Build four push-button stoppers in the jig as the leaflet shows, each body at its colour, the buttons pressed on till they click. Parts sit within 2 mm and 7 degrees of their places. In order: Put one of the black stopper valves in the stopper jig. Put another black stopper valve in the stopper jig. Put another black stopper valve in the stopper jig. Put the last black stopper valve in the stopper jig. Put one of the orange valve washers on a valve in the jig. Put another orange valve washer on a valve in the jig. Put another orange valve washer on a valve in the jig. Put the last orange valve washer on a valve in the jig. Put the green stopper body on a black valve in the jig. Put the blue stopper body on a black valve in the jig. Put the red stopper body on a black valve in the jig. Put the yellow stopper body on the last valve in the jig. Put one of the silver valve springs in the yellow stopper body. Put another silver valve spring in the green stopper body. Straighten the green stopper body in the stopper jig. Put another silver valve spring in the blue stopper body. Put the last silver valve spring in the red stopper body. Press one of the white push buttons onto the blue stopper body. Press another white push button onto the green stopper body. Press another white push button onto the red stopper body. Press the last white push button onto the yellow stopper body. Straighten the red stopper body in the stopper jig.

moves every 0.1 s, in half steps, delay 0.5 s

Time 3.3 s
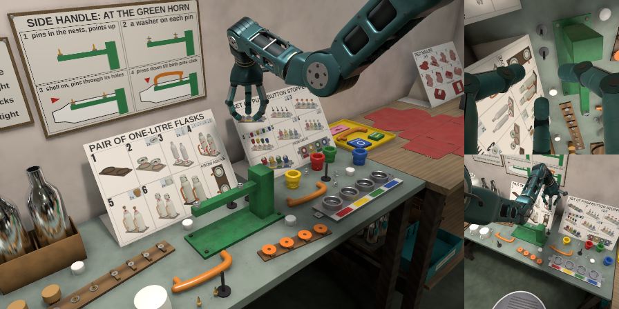C526 R506588494500600500490500400041t500471652i525514652m475514652e547543427

hold
hold
hold
hold
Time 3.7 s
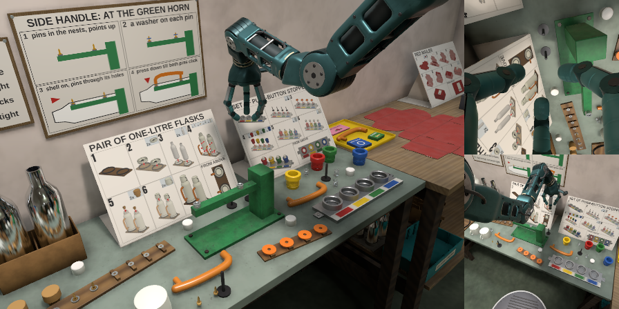C526 R507587493499600500490500400041t500471652i525514652m475514652e547543427

hold
R500504500
R498516501e500514500
R498530501e500530500
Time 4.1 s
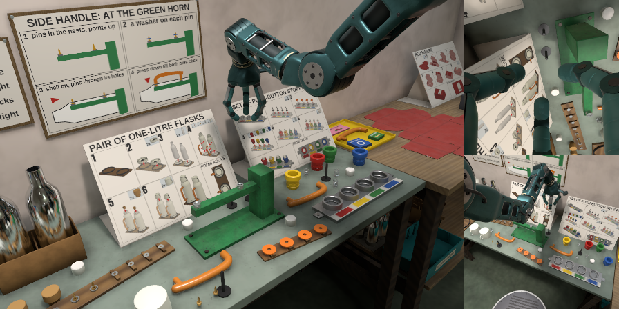C526 R506588494500600500490500400041t500471652i525514652m475514652e547543427

R500540500e500540500
R500546500e500542500
R502550499e502542499
R500544500e502540499
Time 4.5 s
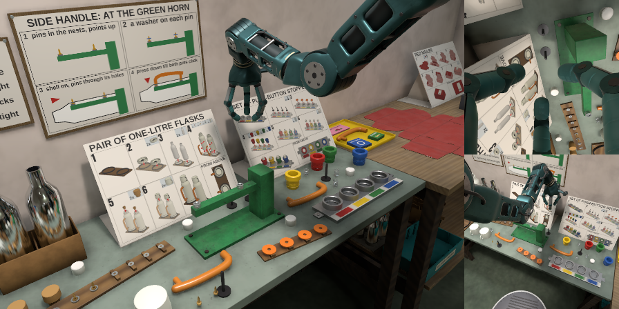C526 R507589494500600500490500400041t500471652i525514652m475514652e547544427

R500540500e500540500
R500540500e500542500
R500540500e500542500
R500540500e500542500
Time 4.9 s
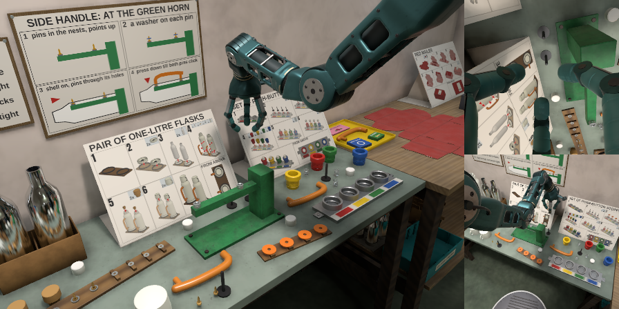C526 R506598494500600500490500400041t500471652i525514652m475514652e547551427

R500540500e500542500
R500542500e500542500
R500540500e500542500
R500540500e500542500
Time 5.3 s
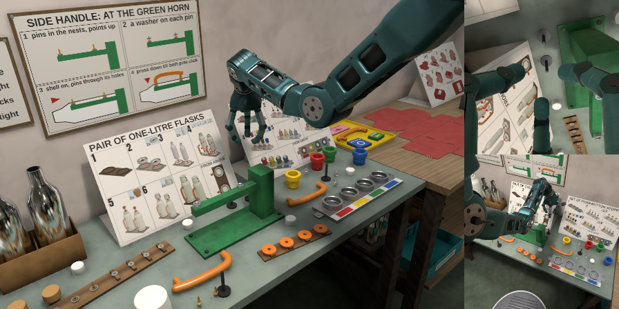C526 R506608494500600500490500400041t500471652i525514652m475514652e547560427

R500540500e500542500
R500534500e498540501
R500520500e498530501
hold
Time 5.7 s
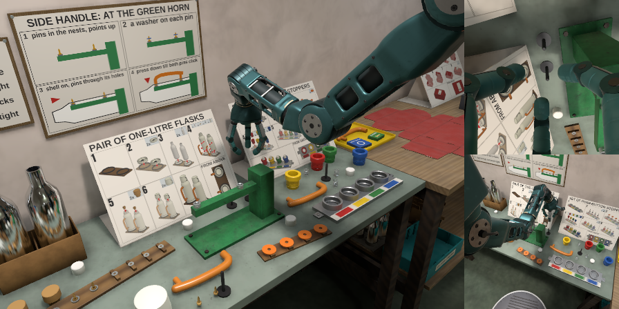C526 R506617494500600500490500400041t500471652i525514652m475514652e547569427

hold
hold
hold
R500504500
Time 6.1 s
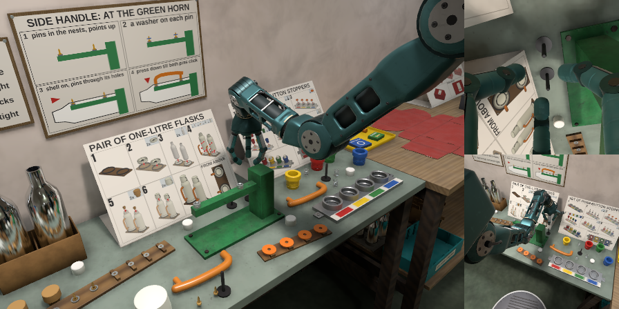C526 R507625494500600500490500400041t500471652i525514652m475514652e547579427

R502520499t500504500i496498500m504498500
R503536498
R503550498t500504500i496498500m504498500
R503558498t500504500i496498500m504498500
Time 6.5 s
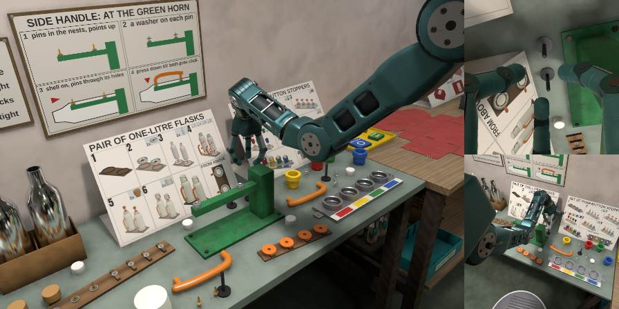C526 R506625494500600500490500400041t500471652i525514652m475514652e547580427

R503560496t500504500i496498500m504498500
R501556497i496498499m504498499
R502548499t500511496i486492493m514492493
R500538500t500501500i497498499m503498499
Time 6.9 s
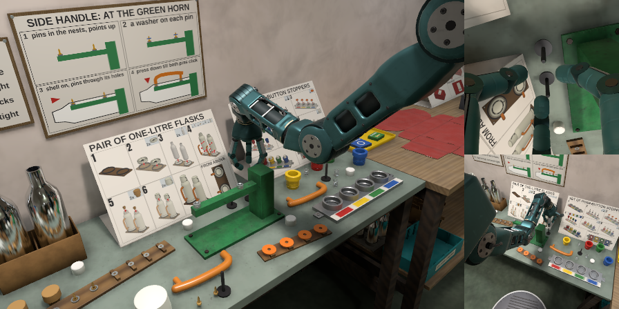C526 R507632494500600500490500400033t500475652i521512652m479512652e548581426

R500522500t500507497i491495496m509495496
Rt500495503i507504504m493504504
Rt500496502
hold
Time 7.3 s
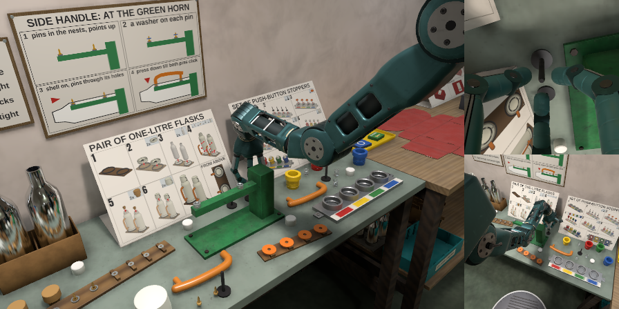C526 R507644493500600500490500400019t500481651i515509651m485509651e548582425

Rt500502500i500500501m500500501
Rt500505500i496498500m504498500
Rt500505500
Rt500505500i496497500m504497500
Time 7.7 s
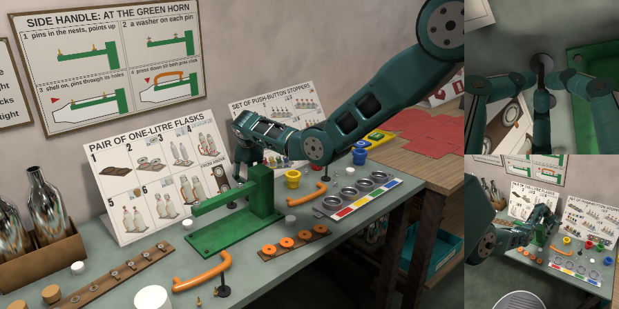C526 R507647493500600500490500400019t500481652i515508651m485509651e548582425

Rt500505500i496498500m504498500
Rt500505500i496498500m504498500
Rt500505500i496497500m504497500
Rt500505500i496497500m504497500
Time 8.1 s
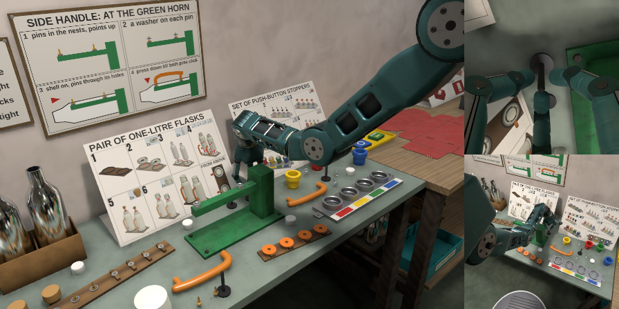C526 R507647493500600500490500400017t500484652i515508652m485509652e548582425

Rt500501499i498499499m502499499
Rt500504497i494496496m506496496
Rt500507495i490494493m510494493
Rt500509495i489494493m511494493
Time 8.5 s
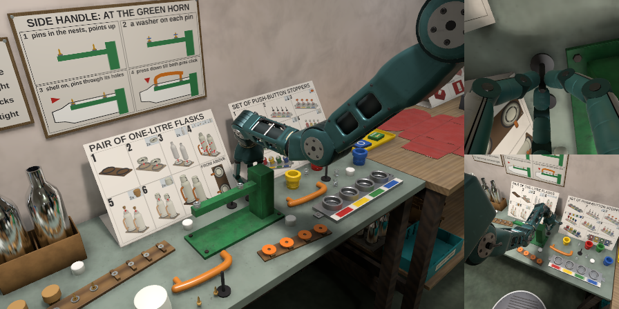C526 R507647493500600500490500400007t500489653i510506653m489506653e548582425

R500496500t500508496
R500482500
R500462500
R500434500
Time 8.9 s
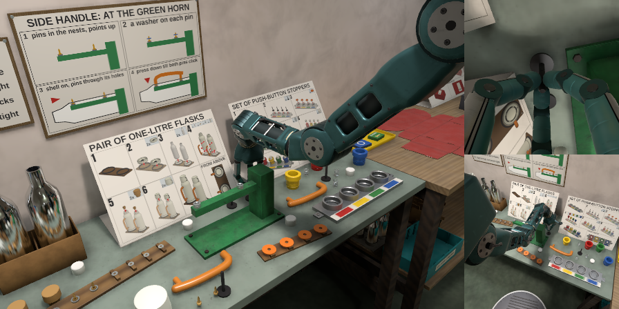C526 R507647493500600500490500400004t500491652i509505652m491505652e548582425

R503416501
R513422502500502500500
R528440505499504498500
R556466510497508499500
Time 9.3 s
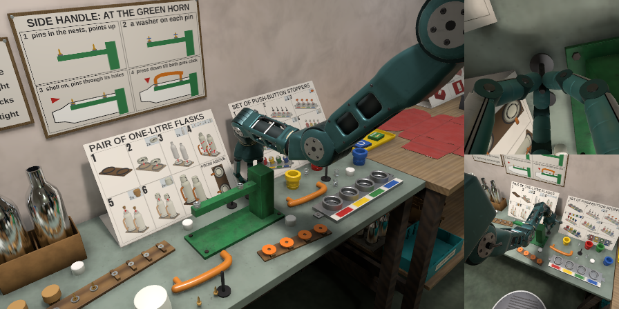C526 R507644493500600500490500400003t500491652i509505652m491505652e548582425

R581490514498510501500
R597504514500512500500
R603506516499514498500
R606508516499514498500
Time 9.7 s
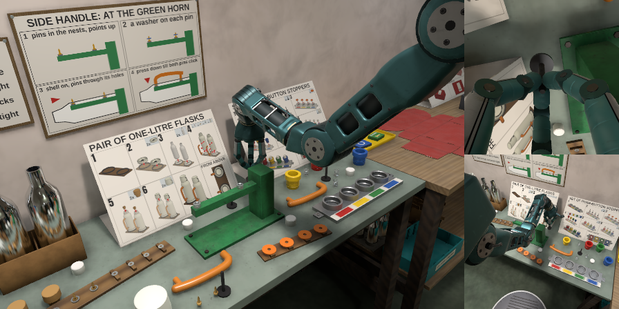C526 R509628494499600501489501401003t500491652i509505652m491505652e549582425

R606510516500514500500
R605510515500514500500
R604508517501514497500
R604508517501514497500
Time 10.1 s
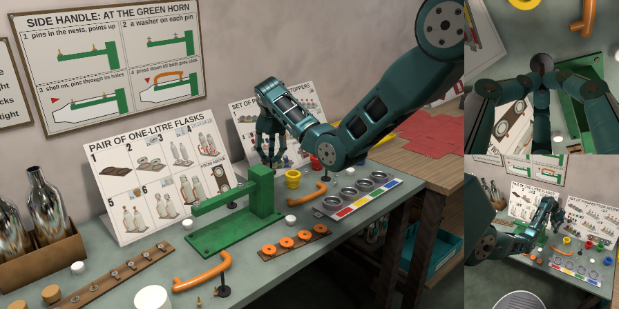C526 R528626496499600500481500402003t500491652i509505652m491505652e556586425

R605508515500516500500
R606510516500516500500
R604508517500514500500
R606508516499514498500
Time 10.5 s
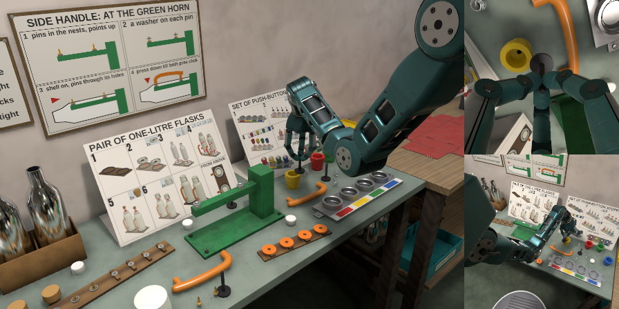C526 R551628500499600500470500404003t500491652i509505652m491505652e567590425

R606508516502514499500
R603508516502514499500
R603508516502514499500
R603510516499514498500
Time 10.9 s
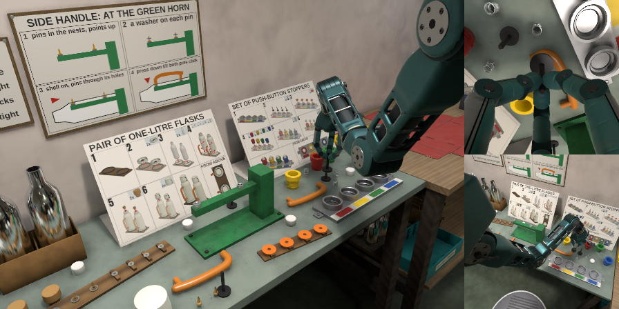C526 R574630504499600500460499409003t500491652i509505652m491505652e576591425

R596512515499512498500
R573516512502510499500
R548518507502508499500
R523510503
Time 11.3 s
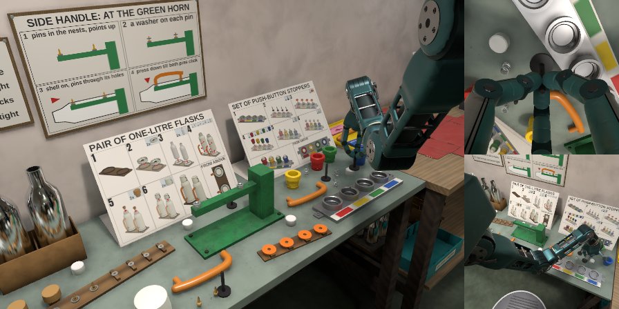C526 R600632508499600500449500414003t500491652i509505652m491505652e587589429

hold
hold
hold
R500500500
